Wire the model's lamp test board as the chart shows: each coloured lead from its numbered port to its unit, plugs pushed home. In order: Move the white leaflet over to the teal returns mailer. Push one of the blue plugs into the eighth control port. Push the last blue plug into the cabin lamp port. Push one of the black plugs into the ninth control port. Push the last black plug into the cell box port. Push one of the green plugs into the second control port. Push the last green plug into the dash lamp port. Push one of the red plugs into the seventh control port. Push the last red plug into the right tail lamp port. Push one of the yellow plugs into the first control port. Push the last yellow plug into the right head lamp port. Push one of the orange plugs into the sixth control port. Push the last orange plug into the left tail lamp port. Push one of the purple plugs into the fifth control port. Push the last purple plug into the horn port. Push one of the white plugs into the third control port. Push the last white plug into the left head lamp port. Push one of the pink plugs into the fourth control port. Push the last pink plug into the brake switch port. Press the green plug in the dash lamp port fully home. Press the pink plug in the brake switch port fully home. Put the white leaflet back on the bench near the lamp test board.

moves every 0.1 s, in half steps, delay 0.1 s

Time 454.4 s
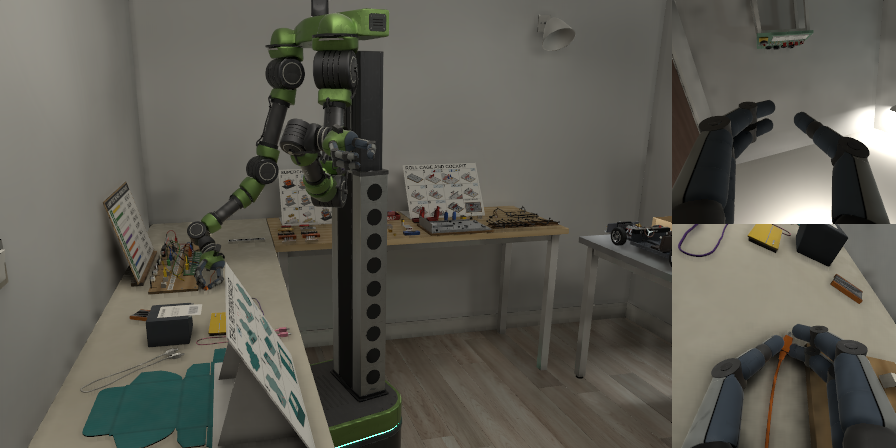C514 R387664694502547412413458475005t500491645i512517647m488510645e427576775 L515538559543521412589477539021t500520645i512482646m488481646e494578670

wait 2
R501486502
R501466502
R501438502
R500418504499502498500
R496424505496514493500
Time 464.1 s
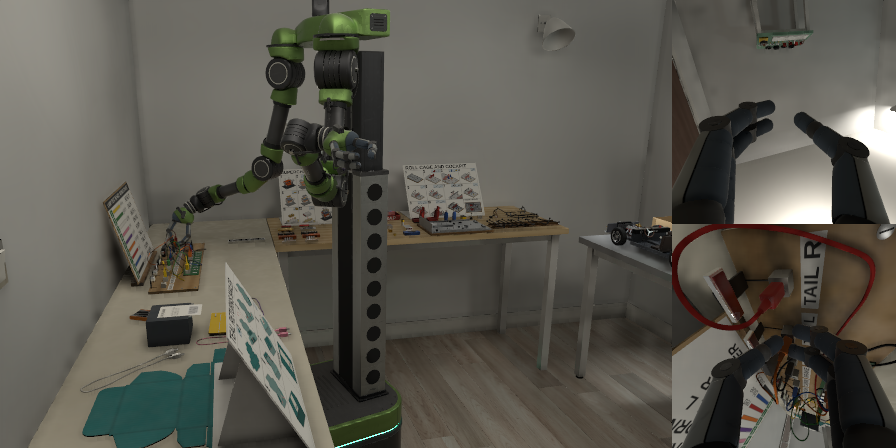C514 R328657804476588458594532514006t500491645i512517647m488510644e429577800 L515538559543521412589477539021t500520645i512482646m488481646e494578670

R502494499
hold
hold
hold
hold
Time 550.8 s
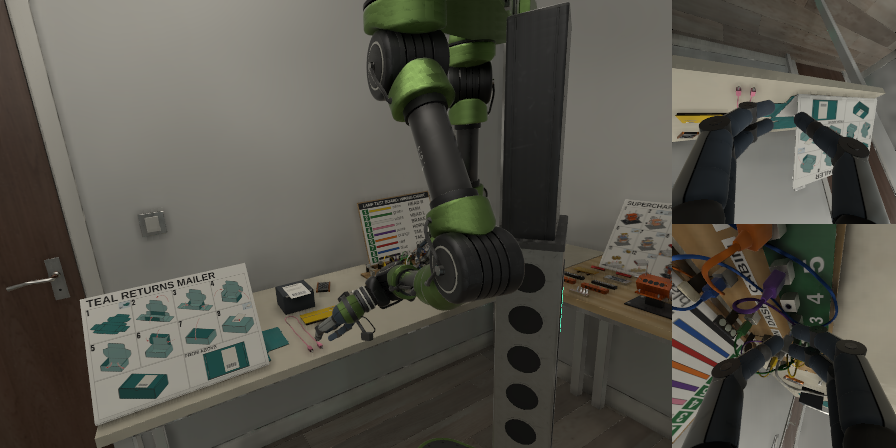C514 R580637619444580520523538411005t500491645i512517647m488511645e595565515 L480621451439572534432476430021t500520645i512482646m488481647e543549368

R509504495
R517502493
R521500492
R521500492
R517504493
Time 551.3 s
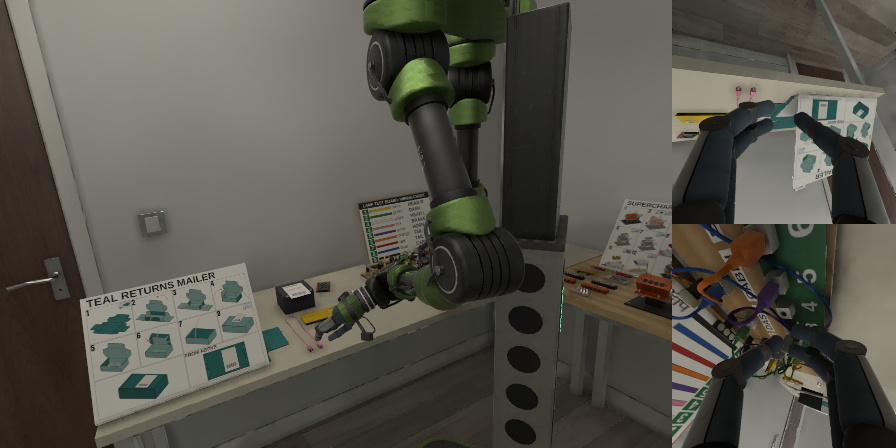C514 R582638618444580520523539411005t500491645i512517647m488511645e595565516 L480621451439572534432476430021t500520645i512482646m488481647e543549368

R517510493
R515512495
R515510494
R509498495
R505486496
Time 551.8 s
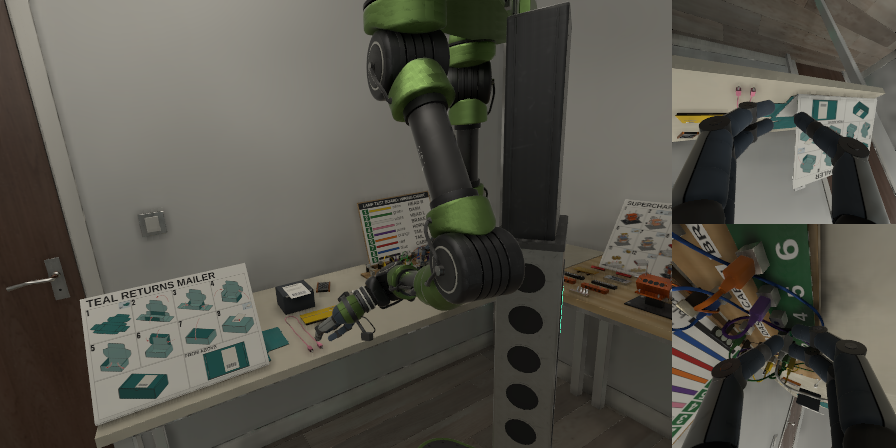C514 R585640617443580520523539411005t500491645i512517647m488511645e596565517 L480621451439572534432476430021t500520645i512482646m488481647e543549368

R494484502
R483488505
R473496508
R472498510
R477500507
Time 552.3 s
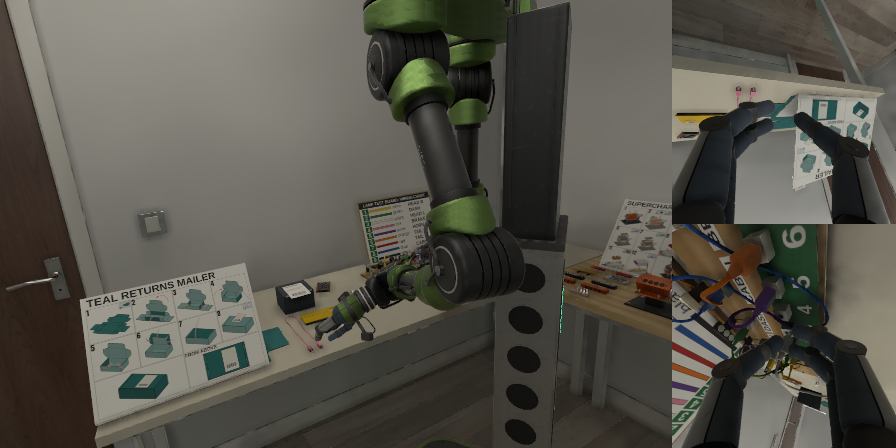C514 R583638618444580520523539411005t500491645i512517647m488511645e595565516 L480621451439572534432476430021t500520645i512482646m488481647e543549368

R489500505
R494504502
R500506500
R500508500
R500510500
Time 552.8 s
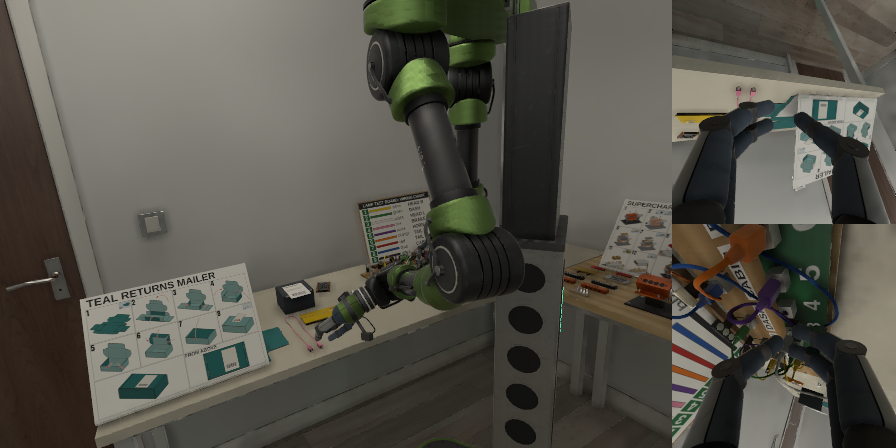C514 R581639619444580520523539411005t500491645i512517647m488511645e595565516 L480621451439572534432476430021t500520645i512482646m488481647e543549368

hold
hold
hold
R500504500
hold
hold
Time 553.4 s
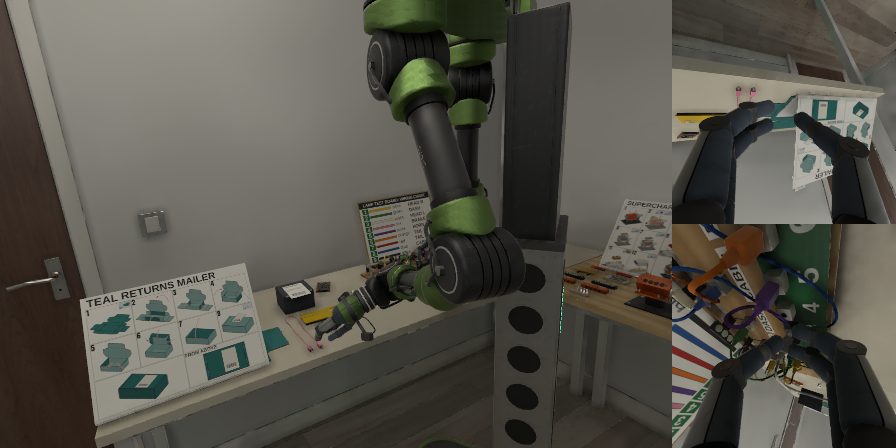C514 R581640619443580520523539411005t500491645i512517647m488511645e595565517 L480621451439572534432476430021t500520645i512482646m488481647e543549368

R501510502
R501514504
R501514502
R502514499
R499512498
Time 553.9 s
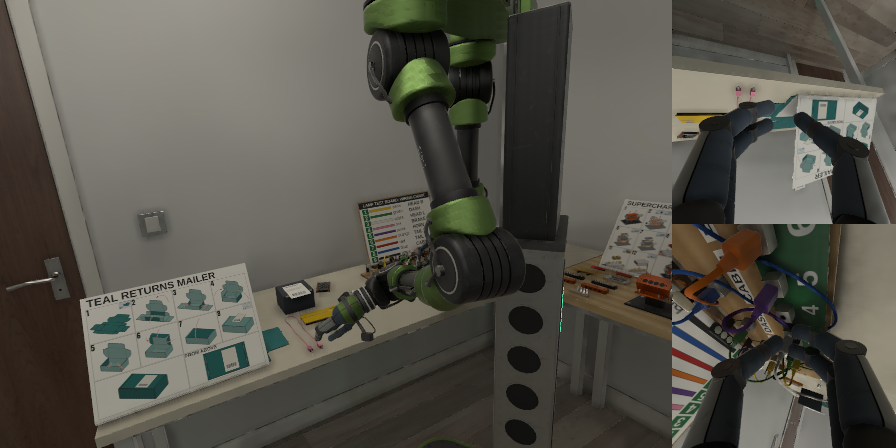C514 R581640618443580520523539411005t500491645i512517647m488510645e596564518 L480621451439572534432476430021t500520645i512482646m488481647e543549368

hold
R496510499
R494510500
R492512502
R493512504m500482491
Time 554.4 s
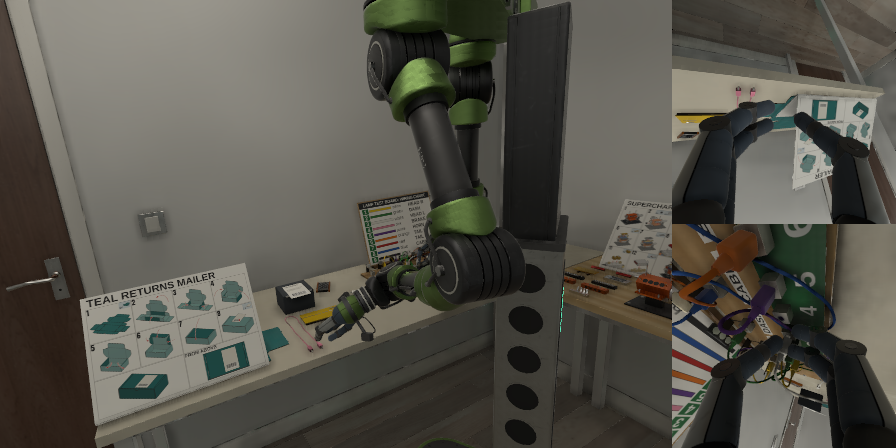C514 R581641618443580520523539411006t500490645i512517647m488510644e596564517 L480621451439572534432476430021t500520645i512482646m488481647e543549369

R497514503
R499514502
hold
hold
hold
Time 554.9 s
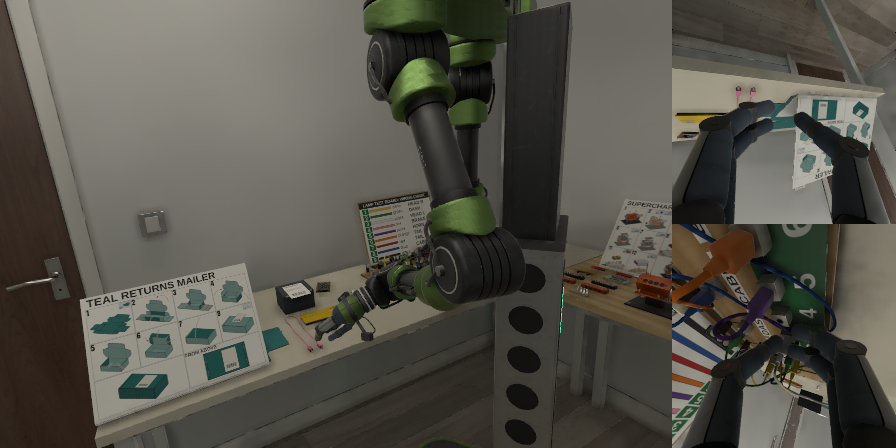C514 R581642618443580520523539411006t500490645i512517647m488510644e596564518 L480621451439572534432476430021t500520645i512482646m488481647e543549368

R500500500
R500496500
R500494500
hold
hold
hold
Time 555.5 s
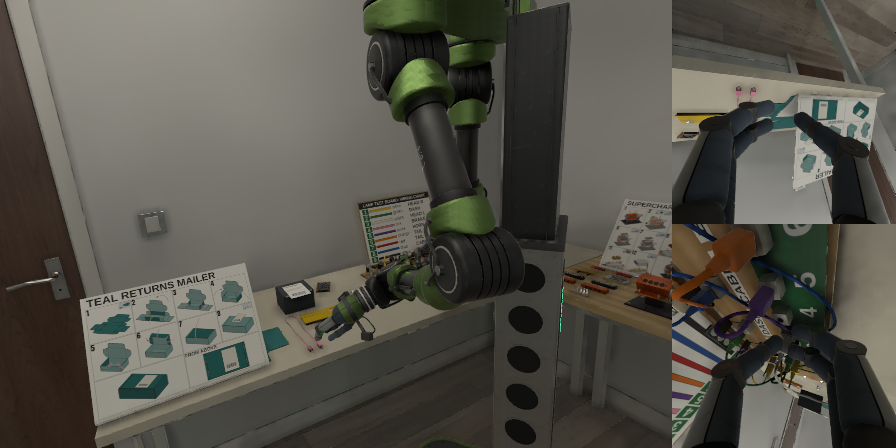C514 R581642618444580520523539411006t500491645i512517647m488510644e595565517 L480621451439572534432476430021t500520645i512482646m488481647e543549368

Rt500494500i500499500m500506503
Rt500491500m500507503 Lt500497499i500502499m500503499
Rt500490500m500508503 Lt500498500i500501500m500501500
Rt500494500m500506502 Lt500497499i500502499m500503499
Rt500499500m500501500 Lt500494498i500505499m500505499
